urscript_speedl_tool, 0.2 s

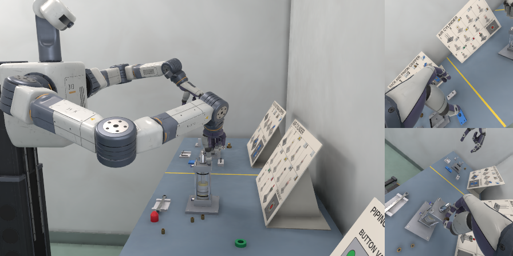R 52 343 1120, 0 100 -1, 8 1 100, 0, tips 15 36 124, 16 57 124, 7 43 71, -10 40 63, -21 39 57. L 6 244 1522, 0 100 0, -97 0 26, 72, tips 15 -4 124, 23 -90 126, 6 -90 125, -10 -40 66, -21 -39 59. Base. Camera 517, 0 20 98, 100 1 0

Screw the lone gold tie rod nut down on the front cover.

speedl(in_tool([-0.001, 0.000, 0.004, 0.01, 0.05, 1.81]), a=5) # right
rq_move(254) # right
set_thumb([-0.002, 0.007, 0.000]) # right
set_index([0.000, 0.000, 0.000]) # right
set_middle([0.000, 0.001, -0.013]) # right
set_ring([0.001, 0.000, -0.011]) # right
set_little([0.000, 0.005, -0.004]) # right
speedl(in_tool([0.000, 0.000, 0.000, 0.00, 0.00, 0.00]), a=5) # left
rq_move(65) # left
set_thumb([0.000, 0.000, 0.000]) # left
set_index([0.000, 0.000, 0.000]) # left
set_middle([0.000, 0.000, 0.000]) # left
set_ring([0.000, 0.000, 0.000]) # left
set_little([0.000, 0.000, 0.000]) # left
set_base([0.000, 0.000, 0.00])
